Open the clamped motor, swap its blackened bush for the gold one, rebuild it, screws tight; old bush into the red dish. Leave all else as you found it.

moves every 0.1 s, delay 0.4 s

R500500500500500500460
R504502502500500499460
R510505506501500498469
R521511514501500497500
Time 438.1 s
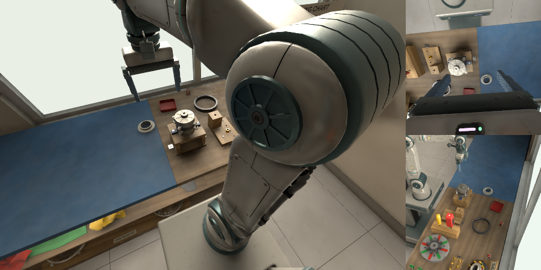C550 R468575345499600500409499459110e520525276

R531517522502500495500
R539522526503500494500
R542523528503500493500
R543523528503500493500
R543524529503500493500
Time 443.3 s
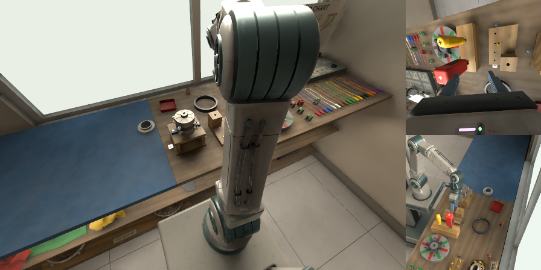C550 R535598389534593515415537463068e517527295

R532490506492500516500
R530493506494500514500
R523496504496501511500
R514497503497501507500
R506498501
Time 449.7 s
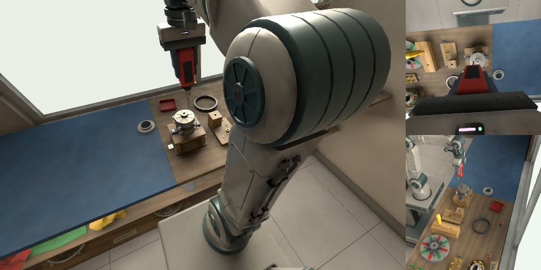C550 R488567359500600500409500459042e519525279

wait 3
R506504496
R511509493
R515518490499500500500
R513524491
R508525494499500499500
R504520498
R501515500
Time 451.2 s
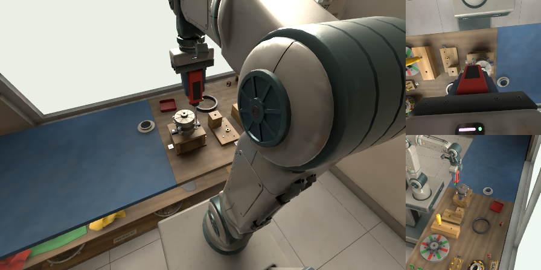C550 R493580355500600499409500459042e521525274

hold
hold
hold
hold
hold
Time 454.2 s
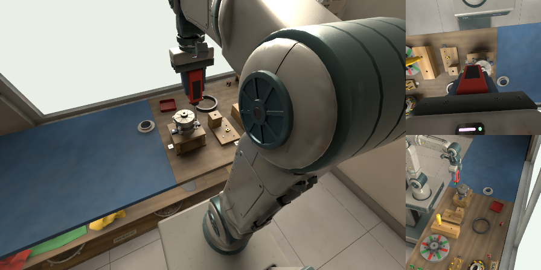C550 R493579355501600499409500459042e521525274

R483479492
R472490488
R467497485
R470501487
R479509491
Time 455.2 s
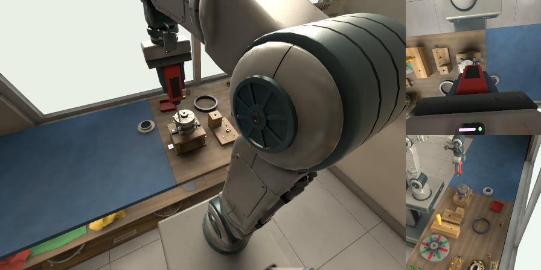C550 R478575348501600498409500459042e520525274

R500507500
hold
hold
hold
hold
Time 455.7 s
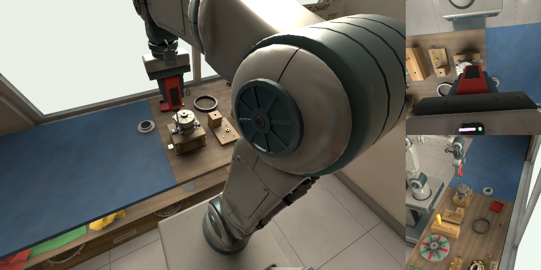C550 R478580348501600499409500459042e520525274

hold
hold
hold
hold
hold
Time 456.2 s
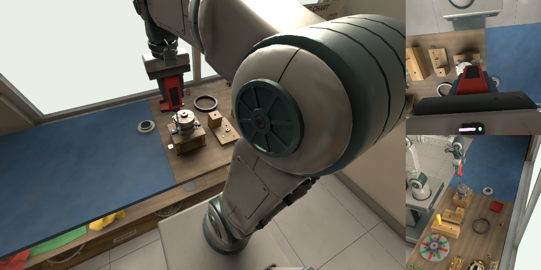C550 R478580348501600499409500459042e520525274

hold
hold
hold
hold
hold
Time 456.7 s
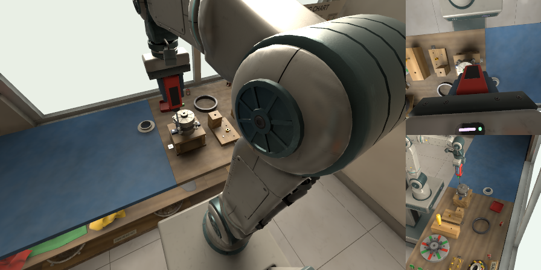C550 R478580348501600499409500459042e520525274

hold
hold
hold
hold
hold
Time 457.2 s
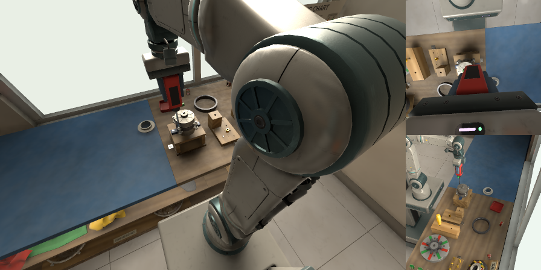C550 R478579348501600499409500459042e520525274

hold
hold
hold
hold
hold
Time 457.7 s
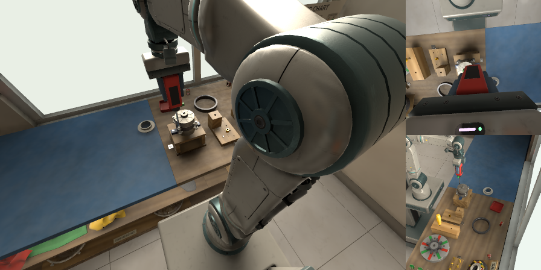C550 R478579348501600499409500459042e520525274

hold
R500511501499500500500
hold
hold
R499504501
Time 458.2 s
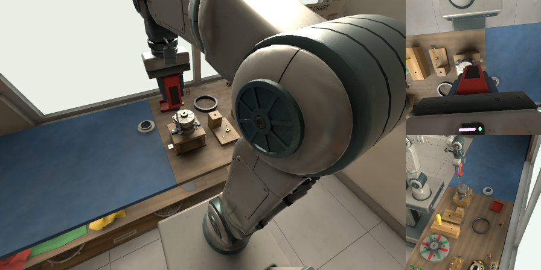C550 R477579348501600499409500459042e520525274

R499497502
R499485503
R498475506
R493479516
R488490528
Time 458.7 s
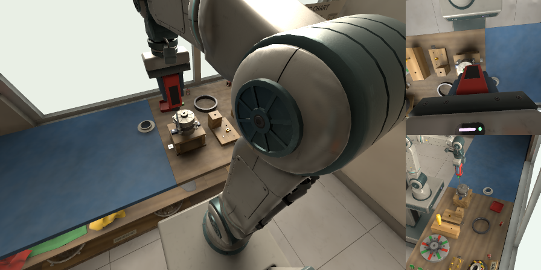C550 R478579348501600498409500459042e520525274

R485498533
R487502530
R491509520
R495517511
R499519504
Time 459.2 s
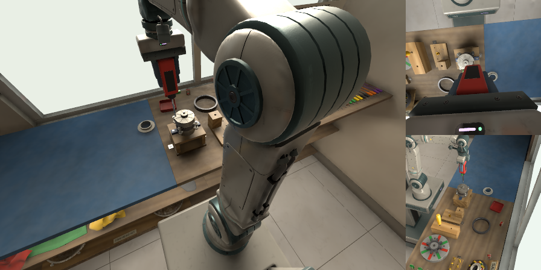C550 R473571358501600498409500459042e515526284

R500517501
R500513500
R500510499
hold
hold
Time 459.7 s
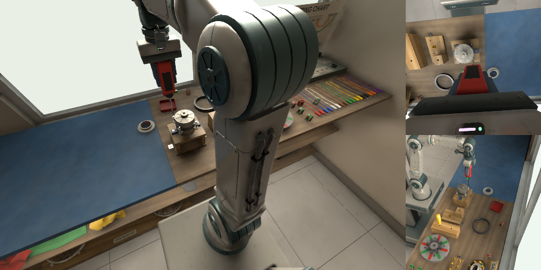C550 R471579364501600498409500459042e513527289

R499508501
hold
hold
hold
hold
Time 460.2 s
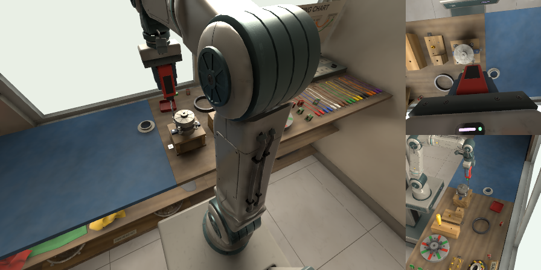C550 R471580364501600499409500459042e512527289

hold
hold
hold
hold
hold
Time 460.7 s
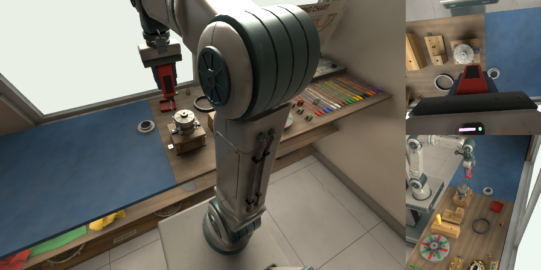C550 R471579364501600499409500459042e512527289

hold
hold
hold
hold
hold
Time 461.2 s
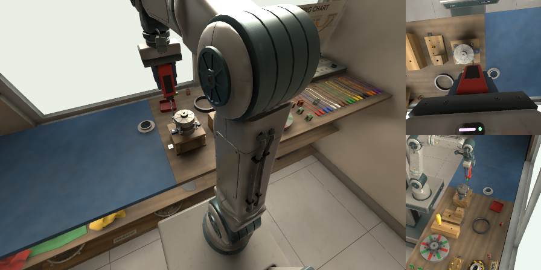C550 R471579364501600499409500459042e512527289

hold
hold
hold
hold
hold
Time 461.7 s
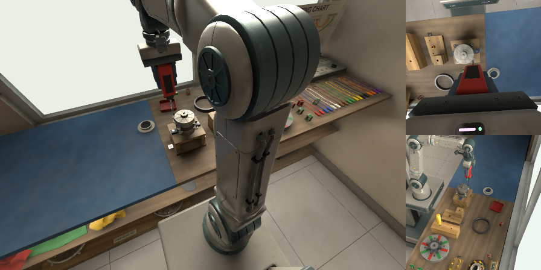C550 R471579364501600499409500459042e512527289

hold
hold
hold
hold
hold
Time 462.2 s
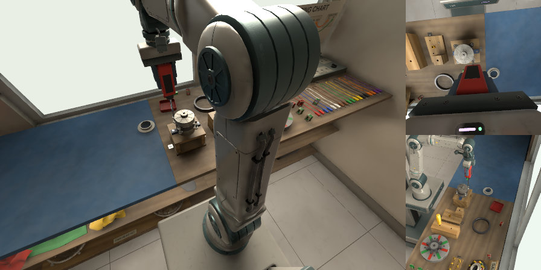C550 R471579364501600499409500459042e512527289

hold
hold
R500505501
R500497501
R501486502
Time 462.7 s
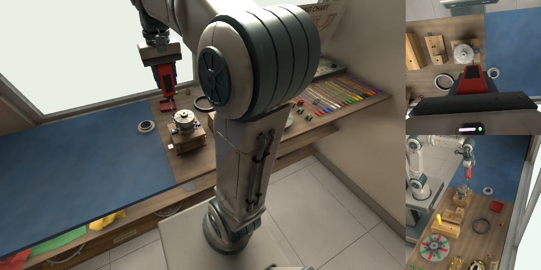C550 R471579364501600499409500459042e512527289

R506475502
R517479507
R528490512
R533497515
R531501513
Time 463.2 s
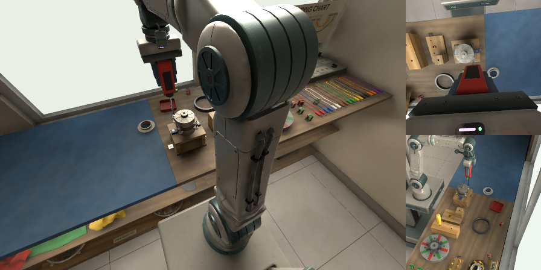C550 R472574364501600498409500459042e513527290

R521509509
R512517505
R504519502
R501517500
R500513500
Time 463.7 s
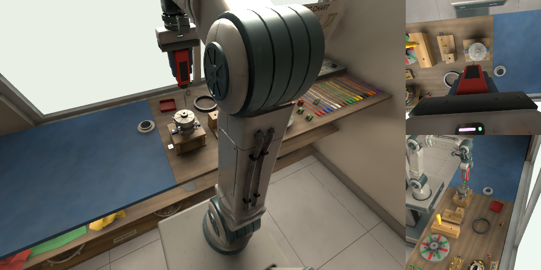C550 R485573370500600498409500459042e514527290

R500510499
hold
hold
hold
hold
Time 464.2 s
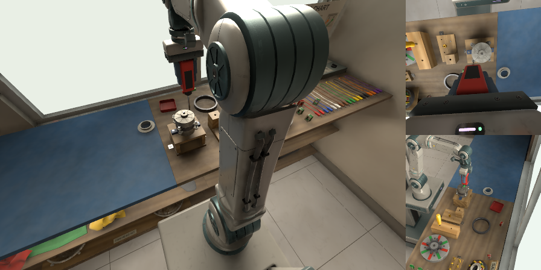C550 R487580371501600499409500459042e515526290

R500509501
hold
hold
hold
hold
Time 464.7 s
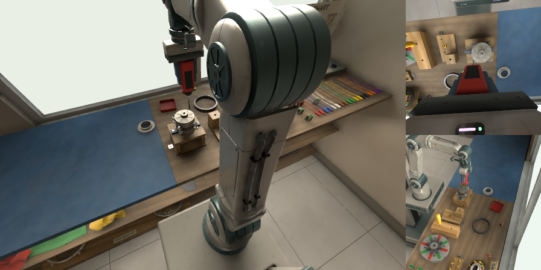C550 R487579371500600499409500459042e515526290

hold
hold
R499510501
hold
hold
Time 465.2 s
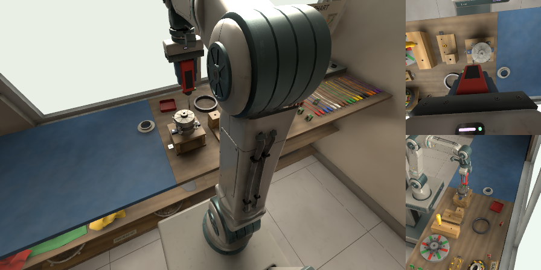C550 R487579371500600499409500459042e515526290

hold
hold
hold
hold
hold
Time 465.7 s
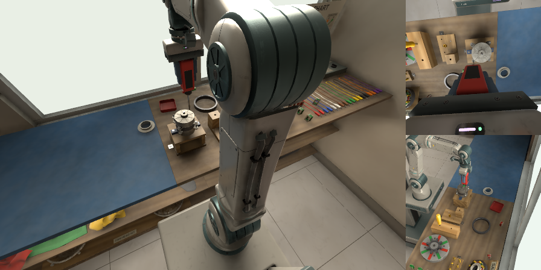C550 R486579371500600499409500459042e515526290

hold
hold
hold
hold
hold
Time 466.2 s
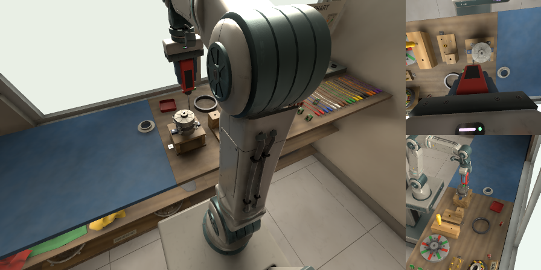C550 R486579371500600499409500459042e515526290

hold
hold
hold
hold
hold
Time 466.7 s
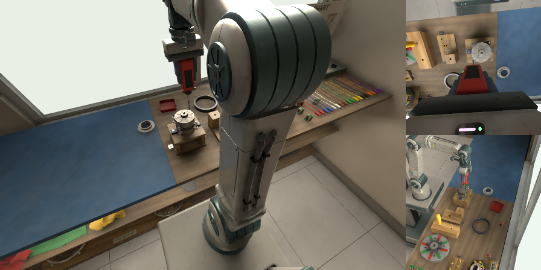C550 R486579371500600499409500459042e515526290

R500505501
R500497502
R505488504
R513482505
R527490510
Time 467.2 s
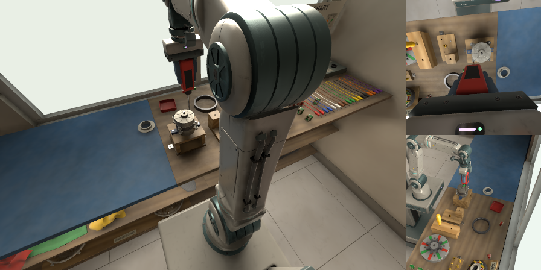C550 R487579371500600499409500459042e515526290

R539504515
R547512519
R550513519
R551513520
R551514519
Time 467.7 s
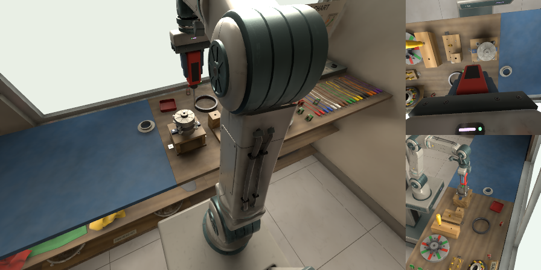C550 R499576376500600498409500459042e516527291

R551514520
R551514519
R551514520
R550514519
R545512517
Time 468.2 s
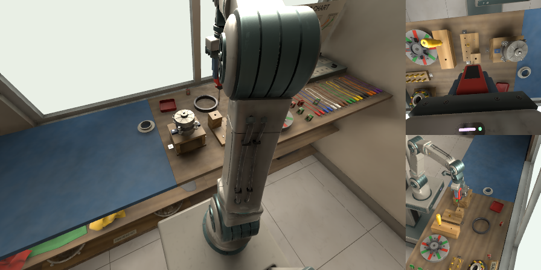C550 R523583385500600498409500459042e518528299

R539510515500500500500
R528507511
R518505507
hold
R502499500
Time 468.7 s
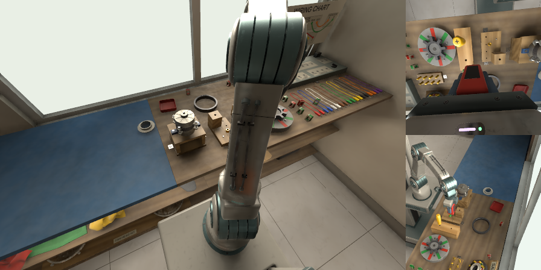C550 R548590395500600498409500459042e523532311

R500499500
hold
hold
R499505501
R499512502
R499517502
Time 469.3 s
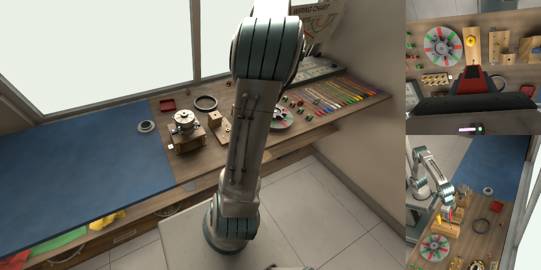C550 R551591396500600499409500459042e524534314

R499518501
R499522499
R500525499
R500529500
R500530500
R500524500
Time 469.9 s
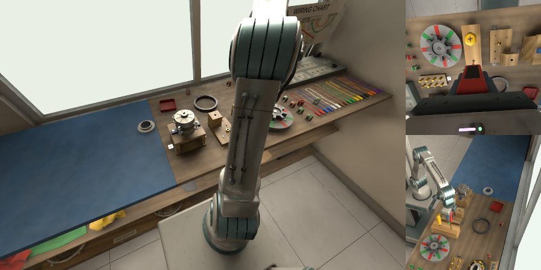C550 R551598397500600499409500459042e524534315

R500515500
R500506500
hold
hold
R500502500499500500524
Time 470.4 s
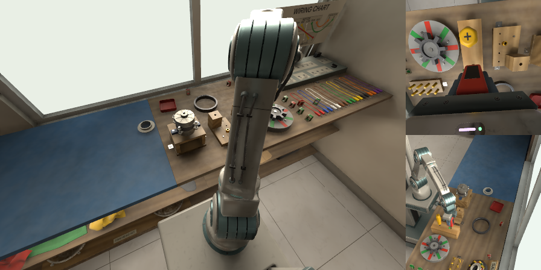C550 R551612397500600499409500460042e524535317

hold
R500502500
hold
hold
hold
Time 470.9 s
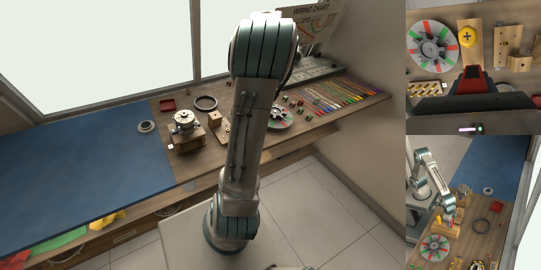C550 R551613397501600498408500460064e524535318

R500491500
R500481500
R500465500
R500455500
R499451500
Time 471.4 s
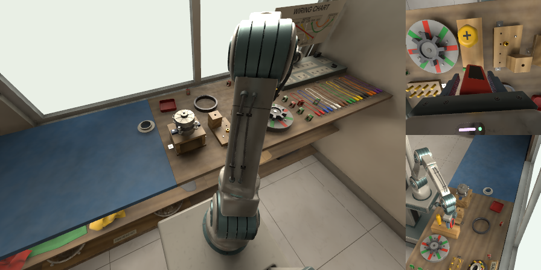C550 R551613397501600498409500460066e524535317

R496457498
R485469492
R472482486501500500460
R460495479501500500460
R454504475500500500461
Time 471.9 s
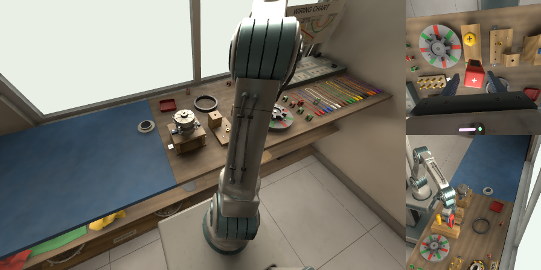C550 R551593397501600498409500460066e524534315

R451508473
R450509473500500500500
R451509473
R451509473
R450509473500500501500
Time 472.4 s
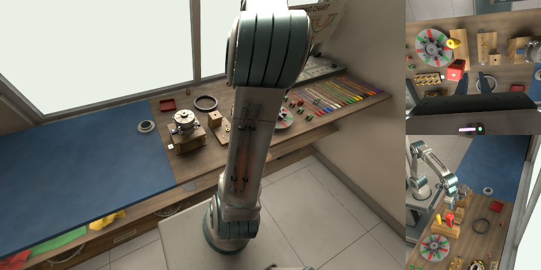C550 R533588387501600499409500459019e520529300

R450508473501500501500
R451508473
R452509473
R455509475
R461507479
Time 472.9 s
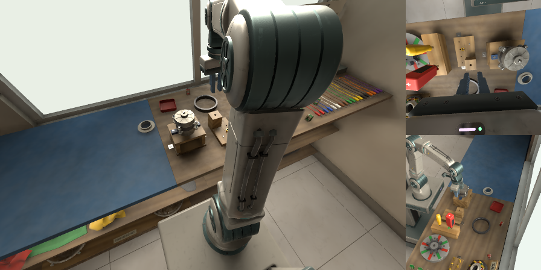C550 R508593373501600499408500460019e518526287

R472505485500500501500
R483503491
R492501495
R497500499
hold
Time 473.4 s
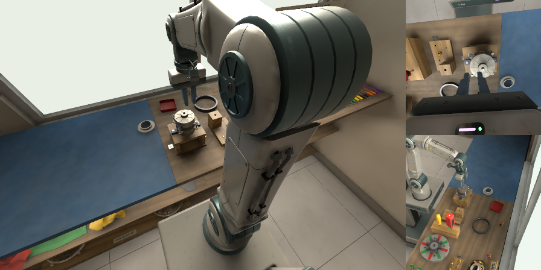C550 R485598361501600500408500460019e517526282

hold
hold
hold
hold
R501506500
R501513500
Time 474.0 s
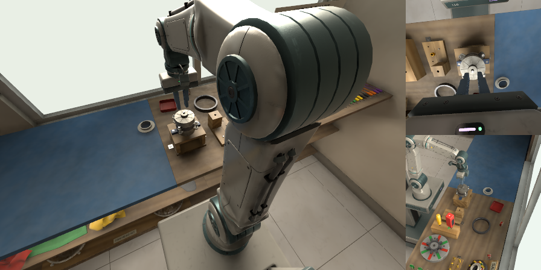C550 R482598359500600500408500460019e517525281

R501516500
R501516500
R501513500
R501510500
hold
hold
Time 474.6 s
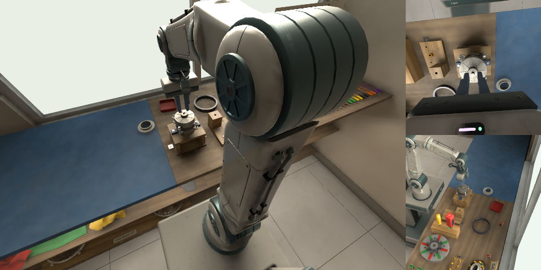C550 R482605359500600500408500460019e517526282

hold
R500501500500500500481
hold
hold
hold
hold
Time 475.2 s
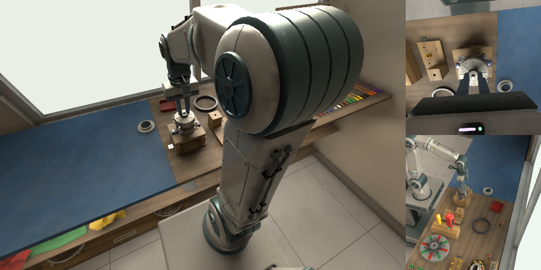C550 R482606359500600500408500460008e517526283

hold
R500494500
R500485501
R500469501
R500456501
R500446500
R500443500
R502445502
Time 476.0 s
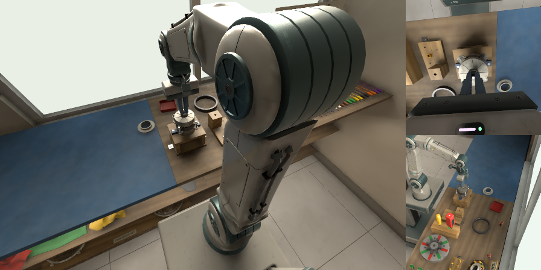C550 R482602359500600499408500460007e517526282

R506453505
R516472512
R526493518
R534512524
R538524526
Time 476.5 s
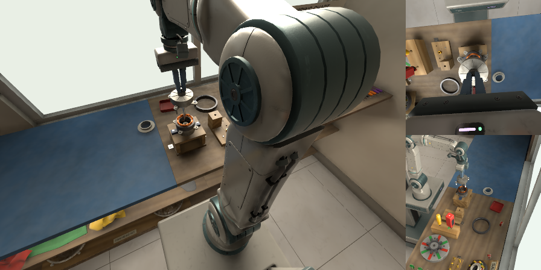C550 R483576360500600500409500460007e518525281

R539529527
R539529527
R537527525500501499500
R532523521
R523516515
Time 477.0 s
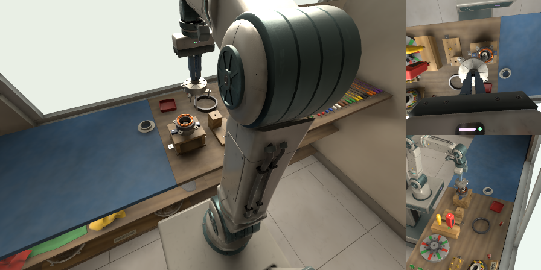C550 R498578370499600500409499460007e518526287

R514509510
R506503504
R502500501
hold
hold
